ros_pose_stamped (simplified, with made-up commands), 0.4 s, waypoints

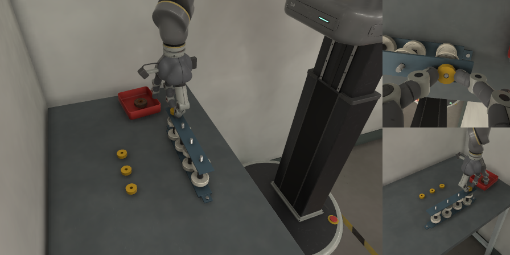R 506 -40 120, 0 1 -100, 7 -100 -1, 21, tips 0 -23 175, 30 97 176, 0 21 177, -30 97 175. Base. Camera 725 641 629, -29 -72 -63, -94 35 2
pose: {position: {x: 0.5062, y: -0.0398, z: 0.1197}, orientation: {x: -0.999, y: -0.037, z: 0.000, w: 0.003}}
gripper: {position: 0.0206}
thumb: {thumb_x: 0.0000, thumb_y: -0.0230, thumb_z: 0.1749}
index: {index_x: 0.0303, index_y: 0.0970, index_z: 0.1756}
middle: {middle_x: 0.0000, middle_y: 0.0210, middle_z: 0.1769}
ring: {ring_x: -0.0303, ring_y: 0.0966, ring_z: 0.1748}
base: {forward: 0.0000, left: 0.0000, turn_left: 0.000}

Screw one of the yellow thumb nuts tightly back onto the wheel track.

pose: {position: {x: 0.5055, y: -0.0409, z: 0.1173}, orientation: {x: -0.991, y: 0.134, z: -0.001, w: 0.000}}
gripper: {position: 0.0055}
thumb: {thumb_x: 0.0000, thumb_y: 0.0082, thumb_z: 0.1597}
index: {index_x: 0.0303, index_y: 0.0946, index_z: 0.1765}
middle: {middle_x: 0.0000, middle_y: -0.0250, middle_z: 0.1508}
ring: {ring_x: -0.0303, ring_y: 0.0949, ring_z: 0.1760}
base: {forward: -0.0001, left: 0.0000, turn_left: 0.000}
